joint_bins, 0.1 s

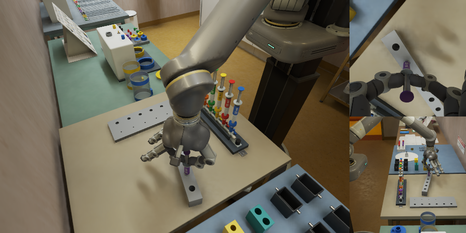R joints -47 53 -22 81 7 60 42, 604 341 104, 0 -1 -100, 77 -64 0, 5, tips 0 -17 157, 30 117 164, 0 11 159, -30 121 160. Torso joints 872. Base. Camera 727 634 599, -22 -68 -70, -94 34 -4

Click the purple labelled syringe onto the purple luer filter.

128 127 128 128 127 129 128 0 128 129 128 128 126 129 128 128 128 128 125 130 128 128 128 128
